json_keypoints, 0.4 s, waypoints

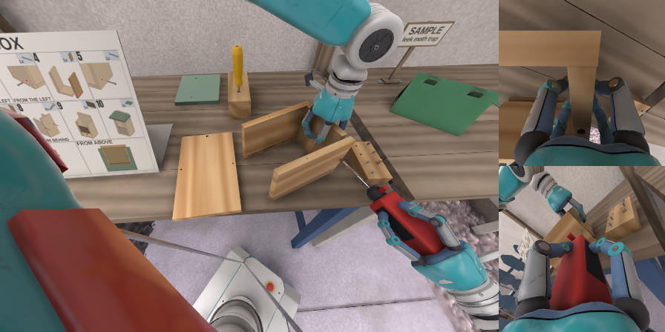R 389 -125 909, 48 88 1, 2 1 -100, 34, tips 0 -24 122, 22 0 122, 0 23 122, -26 0 122. L 492 76 915, 0 2 -100, 95 30 0, 17, tips 0 16 121, 14 0 122, 0 -14 122, -18 0 122. Base. Head 35 55. Camera 135 41 1225, 47 33 -82, 57 -82 0
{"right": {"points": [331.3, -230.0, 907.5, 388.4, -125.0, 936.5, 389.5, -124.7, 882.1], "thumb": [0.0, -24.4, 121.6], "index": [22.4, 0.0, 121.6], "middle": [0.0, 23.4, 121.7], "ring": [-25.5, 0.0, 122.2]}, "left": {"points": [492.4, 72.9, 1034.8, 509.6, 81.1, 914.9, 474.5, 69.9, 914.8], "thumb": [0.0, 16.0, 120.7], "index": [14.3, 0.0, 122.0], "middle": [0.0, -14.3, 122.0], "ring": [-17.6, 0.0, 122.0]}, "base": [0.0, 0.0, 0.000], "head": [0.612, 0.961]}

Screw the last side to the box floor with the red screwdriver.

{"right": {"points": [336.2, -218.5, 910.2, 393.7, -113.4, 931.0, 394.0, -113.2, 890.9], "thumb": [0.0, 14.5, 89.8], "index": [-24.6, 0.0, 72.6], "middle": [0.0, -24.7, 72.7], "ring": [24.5, 0.0, 72.1]}, "left": {"points": [486.4, 63.8, 1035.6, 497.1, 67.7, 915.6, 475.5, 61.2, 915.6], "thumb": [0.0, -17.7, 88.9], "index": [-28.8, 0.0, 67.9], "middle": [0.0, 29.8, 65.1], "ring": [28.4, 0.0, 67.0]}, "base": [0.0, 0.0, -0.001], "head": [0.605, 0.957]}
